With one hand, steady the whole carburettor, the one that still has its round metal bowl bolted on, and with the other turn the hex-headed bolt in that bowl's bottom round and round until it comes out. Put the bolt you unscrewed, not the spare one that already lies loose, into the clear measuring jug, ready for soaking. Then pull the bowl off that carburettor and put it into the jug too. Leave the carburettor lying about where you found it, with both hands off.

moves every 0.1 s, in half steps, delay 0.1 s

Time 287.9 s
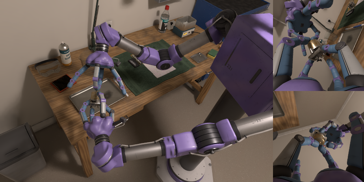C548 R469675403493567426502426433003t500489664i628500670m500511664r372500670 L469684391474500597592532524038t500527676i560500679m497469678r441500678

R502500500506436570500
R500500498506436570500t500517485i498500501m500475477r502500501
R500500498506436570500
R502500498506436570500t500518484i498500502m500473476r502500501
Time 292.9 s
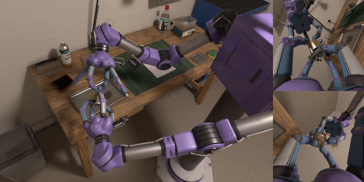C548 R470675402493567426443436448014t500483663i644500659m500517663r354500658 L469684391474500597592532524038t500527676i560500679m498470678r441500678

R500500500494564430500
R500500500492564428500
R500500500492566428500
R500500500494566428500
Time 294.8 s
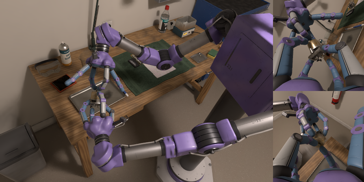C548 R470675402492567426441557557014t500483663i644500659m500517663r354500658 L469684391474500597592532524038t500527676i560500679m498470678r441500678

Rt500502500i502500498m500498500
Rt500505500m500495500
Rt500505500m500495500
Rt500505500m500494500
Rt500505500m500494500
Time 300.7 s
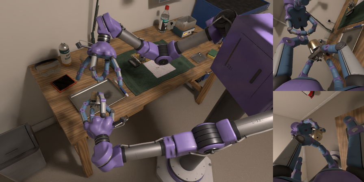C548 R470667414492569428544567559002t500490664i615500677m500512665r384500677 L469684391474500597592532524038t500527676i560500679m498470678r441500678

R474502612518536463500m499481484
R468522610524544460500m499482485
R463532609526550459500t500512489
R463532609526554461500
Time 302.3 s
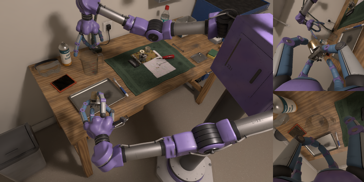C548 R444689504500600494581496441002t500490664i615500677m500512665r384500677 L469684391474500597592532524038t500527676i560500679m498470678r441500678

R489510525511514502500
R495506513506508501500
hold
R498502500
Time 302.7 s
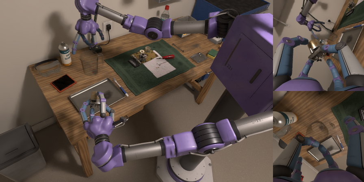C548 R442690510500600499574499433002t500490664i615500677m500512665r384500677 L469684391474500597592532524038t500527676i560500679m498470678r441500678

hold
hold
R500514500
R500530500
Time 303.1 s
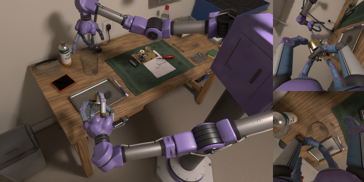C548 R442691510500600500575500433002t500490664i615500677m500512665r384500677 L469684391474500597592532524038t500527676i560500679m498470678r441500678

R498546500
R496554501
R498560500
R498558500
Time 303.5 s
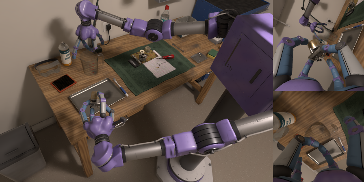C548 R442701510500600500575500433002t500490664i615500677m500512665r384500677 L469684391474500597592532524038t500527676i560500679m498470678r441500678

R498552500
R498544498
R498534498
R498526500
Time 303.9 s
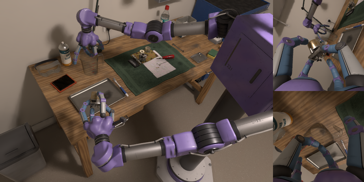C548 R441711510500600500575500433002t500490664i615500677m500512665r384500677 L469684391474500597592532524038t500527676i560500679m498470678r441500678

R498518500
R498512500
hold
hold
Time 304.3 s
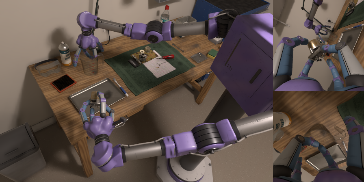C548 R441715510500600500575500433002t500490664i615500677m500512665r384500677 L469684391474500597592532524038t500527676i560500679m498470678r441500678

hold
Rt500506495m500491493
Rt500500501m500499500
Rt500498500m500502500
Rt500495500m500505500
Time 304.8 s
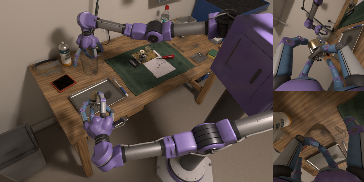C548 R441715510500600500575500433003t500490665i615500677m500512665r384500677 L469684391474500597592532524038t500527676i560500679m498470678r441500678

Rt500492499i509500496m500508499r491500496
Rt500494499i516500491m500505499r481500490
Rt500497499i517500490r481500489
Ri516500490m500500499r486500490
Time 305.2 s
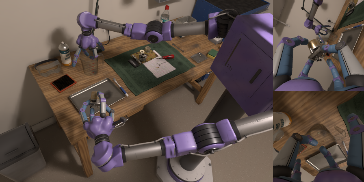C548 R441715510500600500575500433016t500482664i626500671m500518664r371500671 L469684391474500597592532524038t500527676i560500679m498470678r441500678

Ri511500492r489500492
Ri509500493r490500492
Ri508500494
Rr497500497
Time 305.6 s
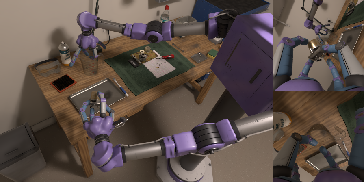C548 R441715510500600500575500433016t500482663i641500661m500518663r356500660 L469684391474500597592532524038t500527676i560500679m498470678r441500678

Ri503500498r499500499
R500496500
R500480500
R500458500
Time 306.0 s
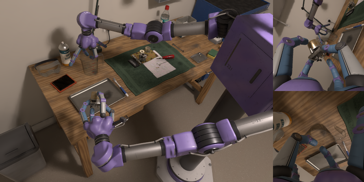C548 R441714510500600500575500433016t500482663i646500658m500518663r354500658 L469684391474500597592532524038t500527676i560500679m498470678r441500678

R500436500
R502422500
R502424500
R500434500
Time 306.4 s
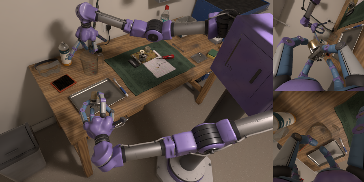C548 R441700510499600500575501433016t500482663i646500658m500518663r354500658 L469684391474500597592532524038t500527676i560500679m498470678r441500678

R500450500
R500462500
R500474500
R500482500
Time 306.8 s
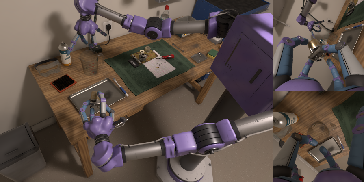C548 R441690510500600500575500433016t500482663i646500658m500518663r354500658 L469684391474500597592532524038t500527676i560500679m498470678r441500678

hold
R500498500
hold
R500500500
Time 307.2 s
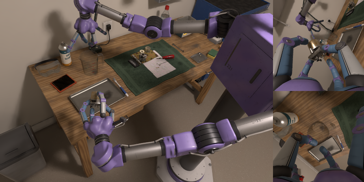C548 R441689510500600500575500433016t500482663i646500658m500518663r354500658 L469684391474500597592532524038t500527676i560500679m498470678r441500678

hold
Rt500497503i498500501m500504503r502500501
Rt500477514i490500508m500524515r510500508
Rt500451519i478500515m500555521r522500515
Rt500431513i471500517m500575513r529500517
Rt500438502i475500513m500566500r526500513
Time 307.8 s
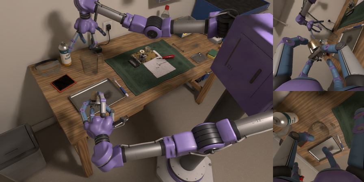C548 R441689510500600500575500433067t500456678i635500666m500543679r365500666 L469684391474500597592532524038t500527676i560500679m498470678r441500678

Rt500459495
hold
Rr502500501
hold
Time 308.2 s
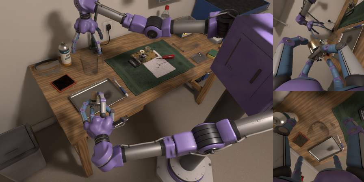C548 R441689510500600500575500433196t500392679i611500679m501607679r390500678 L469684391474500597592532524038t500527676i560500679m498470678r441500678

Ri499500500
R504496489498500500500t500514500i487500500m499488500r512500500
R510490471492498502500t500513500
R518484451486496501500t500510500i489500500m500489500r511500500
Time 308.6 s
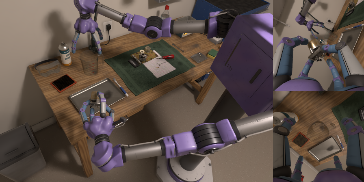C548 R441688509500600499575500433191t500395679i606500679m500605679r394500679 L469684391474500597592532524038t500527676i560500679m498470678r441500678

R526478433482494500500t500505500i489500499m500490499r511500499
R529474420478494501500t500505500i489500500m500489500r511500500
R530474415476494501500t500505500i489500500m500489500r511500500
R530474415476494501500t500507500i488500500m500488500r512500500
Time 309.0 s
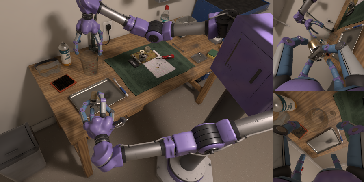C548 R446684495498599487577494437163t500407679i590500679m500589679r410500679 L469684391474500597592532524038t500527676i560500679m498470678r441500678

R530474415476492501500t500508500i488500500m500489500r512500500
R530472415476492501500t500508500i488500500m500489500r512500500
R530472415474494502500t500508500i488500500m500488500r512500500
R530474415474494504500t500509500i488500500m500488500r512500500
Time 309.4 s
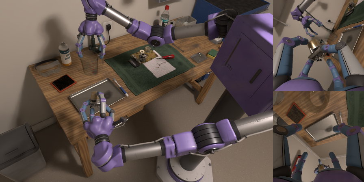C548 R452678477496596471580486442140t500416679i575500679m500575679r425500679 L469684391474500597592532524038t500527676i560500679m498470678r441500678

R530474415474494504500t500509500i488500500m500488500r512500500
R530472413476492503500t500509500i488500500m500488500r512500500
R530472413476492503500t500511500i488500500m500488500r512500500
R530472413474494504500t500512500i488500500m500488500r512500500
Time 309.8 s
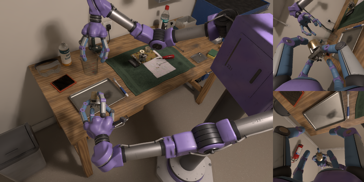C548 R458672458495589456583480449114t500428679i561500679m500561679r439500679 L469684391474500597592532524038t500527676i560500679m498470678r441500678

R530474415474494504500t500512500i488500500m500487500r512500500
R530474415475494506500t500512500i489500500m500489500r511500500
R530474413477494505500t500512500i494500500m500494500r505500500
R528478414477494505500t500512500i497500500m500497500r504500500
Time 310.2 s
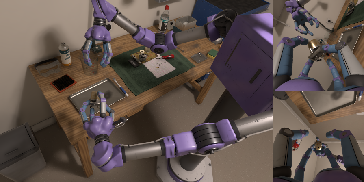C548 R465666439493580441587475457083t500443679i546500679m500546679r454500679 L469684391474500597592532524038t500527676i560500679m498470678r441500678

R525486412479496505500t500501499i496500499m500496499r504500499
R520498417482496504500t500505498i489500497m500490497r511500497
R514512427486496503500t500503499i497500499m500497499r503500499
R508520443490498502500t500509498i492500497m500491497r508500497
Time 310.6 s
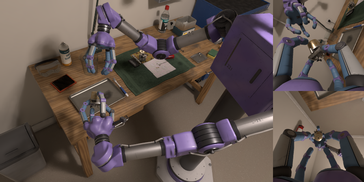C548 R470663421493571430589473463068t500452678i540500678m500540678r460500678 L469684391474500597592532524038t500527676i560500679m498470678r441500678

R503522460t500513496i486500494m500486494r514500494
R500518473t500498501i503500501m500504501r497500501
R498514482t500496503i511500504m500512504r489500504
R498508490
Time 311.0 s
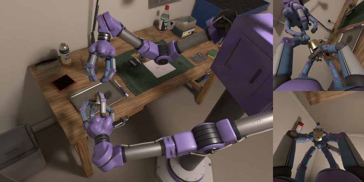C548 R471667411493568427590472465048t500462676i530500674m500530674r470500674 L469684391474500597592532524038t500527676i560500679m498470678r441500678

hold
hold
hold
R498516484
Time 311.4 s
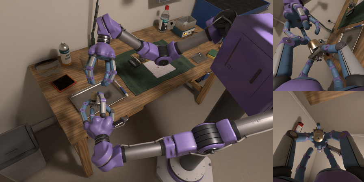C548 R470668410493568427589472465066t500457679i542500679m500543679r458500679 L469684391474500597592532524038t500527676i560500679m498470678r441500678

R499532467500498500500
R497538460
R497536462500498500500
R497530470
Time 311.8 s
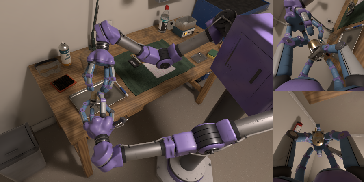C548 R470674403494568427590472466066t500457679i542500679m500543679r458500679 L469684391474500597592532524038t500527676i560500679m498470678r441500678

R497520478
R499510488
hold
hold
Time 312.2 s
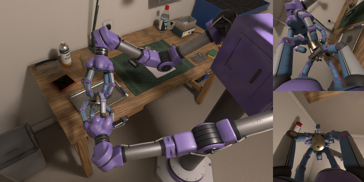C548 R469678399494568427590472467066t500457679i542500679m500543679r458500679 L469684391474500597592532524038t500527676i560500679m498470678r441500678

hold
Rt500505500i495500500m500495500r505500500
hold
Rt500505500i495500500m500495500r505500500
Rt500505500i495500500m500495500r505500500
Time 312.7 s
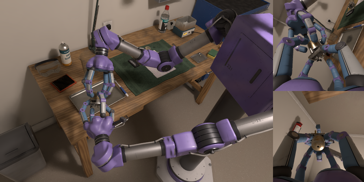C548 R469678399494568427590472467058t500462679i538500679m500539679r462500679 L469684391474500597592532524038t500527676i560500679m498470678r441500678

Rt500505500i495500500m500495500r505500500
Rt500505500i495500500m500495500r505500500
Rt500502500i495500500m500495500r505500500
Rt500499500i495500500m500495500r500500499
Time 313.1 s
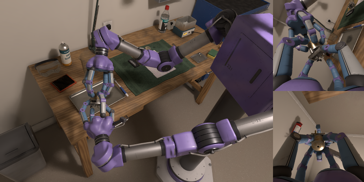C548 R469678399494568427590472467047t500467679i533500679m500533679r466500679 L469684391474500597592532524038t500527676i560500679m498470678r441500678

Ri500500499m500494500
Rt500514494i482500491m500483491r519500491
Rt500527486i465500479m500466479r537500480
Rt500535479i453500467m500455466r547500468
Ri454500468m500456468r546500469
Rr545499470
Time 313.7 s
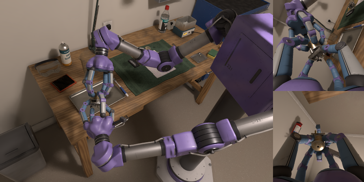C548 R469678399494568427590472467041t500469678i530500678m500529678r469501677 L469684391474500597592532524038t500527676i560500679m498470678r441500678

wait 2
R500498502
R501496506
R500494508
R500492510
R500490510
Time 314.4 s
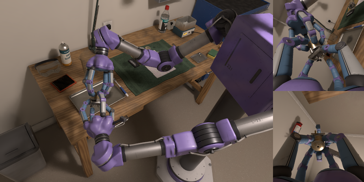C548 R470678400494567426590472467041t500469678i530500678m500529678r469501677 L469684391475499597592532524038t500527676i560500679m498470678r441500678

R501488512
R499486515
R500484516
R501488514
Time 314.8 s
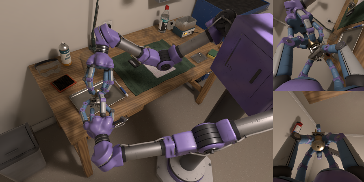C548 R470675402493567426590472466041t500469678i530500678m500529678r469501677 L469684391474500597592532524038t500527676i560500679m498470678r441500678

R501490512
R501488512
R501486512
R502486516
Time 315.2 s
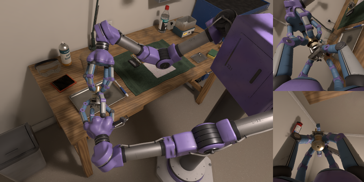C548 R470673405494568427590472467041t500469678i530500678m500529678r469501677 L469684391474500597592532524038t500527676i560500679m498470678r441500678

R502484518
R502482518
R502482518
R501482520
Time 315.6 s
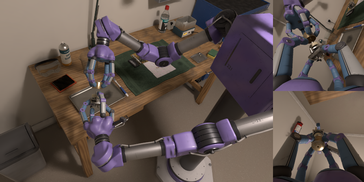C548 R470669408494568427590472467041t500469678i530500678m500529678r469501677 L469684391474500597592532524038t500527676i560500679m498470678r441500678

R501480522
R502482518m501456469r545498469
R501488514
hold
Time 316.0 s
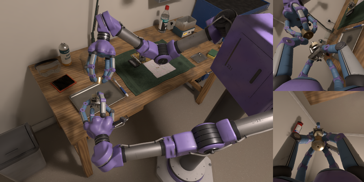C548 R471666412494568427590472467041t500469678i530500678m500529678r469501677 L469684391474500597592532524038t500527676i560500679m498470678r441500678

R500498502
hold
hold
hold
R496492528503504495500
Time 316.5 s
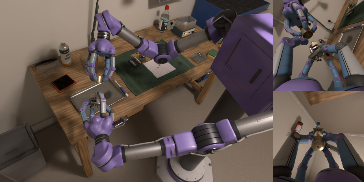C548 R471665413494568427590472467041t500469678i530500678m500529678r469501677 L469684391474500597592532524038t500527676i560500679m498470678r441500678

R491486558508508490500
R481492588514518482500
R473504605521526475500
R465518615526534469500
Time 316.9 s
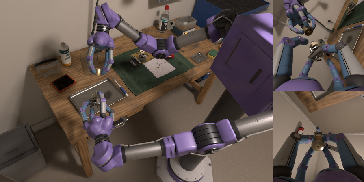C548 R468664427494573432583466456041t500469678i530500678m500529678r469501677 L469684391474500597592532524038t500527676i560500679m498470678r441500678

R461528616528538469500 L500500500498500502500
R462534613528538471500 L500498500495500513500
R460534612529540473500 L498496500488502529500
R460534612532542476500 L498494500482504547500
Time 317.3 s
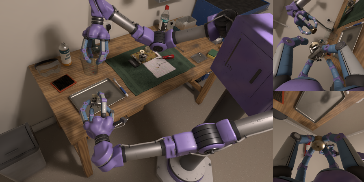C548 R460670452496586449559461430041t500469678i530500678m500529678r469501677 L469684391474501597589539523038t500527676i560500679m498470678r441500678

R460534612532544478500i455501468r545497469 L498492500478504558500
R462534613530546481500 L498494500475504563500
R462534611531546483500 L496494501475506563500
R462534611532546487500 L498492498475506563500
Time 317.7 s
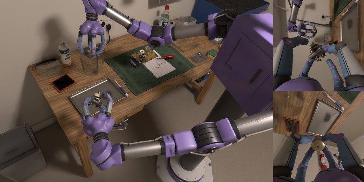C548 R452678477498595469527471408041t500469678i530501678m500529678r469501677 L469683391476506597564576512038t500527676i560500679m498470678r441500678

R461532609532546489500 L498492498478508565500
R465530598529542493500i455500469m501457470 L498492500478510565500
R470526583526536496500 L496494501477510563500
R478520565520528499500 L498494500477510563500
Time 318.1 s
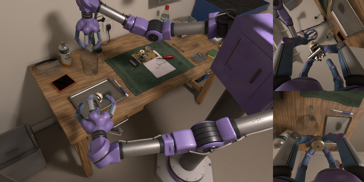C548 R445685499500599489494489401041t500469678i530501678m500529678r469501677 L468682391478511597522597494038t500527676i560500679m498470678r441500678

R482514547516520500500 L498492500477510563500
R487510532513512501500 L498494500480510556500
R490506521508508500500 L498496500484510547500
L498496498488508536500
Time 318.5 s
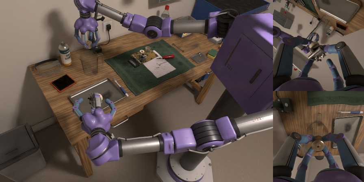C548 R442687509500600499481499402041t500469678i530501678m500529678r469501677 L468681391479516596478595479038t500527676i560500679m498470678r441500678

R498502502502502502500 L498496500490506527500
L500498500494504518500
L500498500496502511500
L500500500499502504500
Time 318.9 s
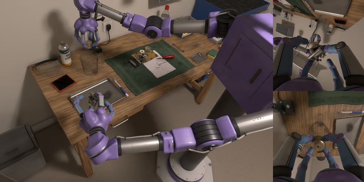C548 R441688510500600500479500402041t500469678i530501678m500529678r469501677 L467680391480518596460588475038t500527676i560500679m498470678r441500678

hold
L500500500500500500500
hold
hold
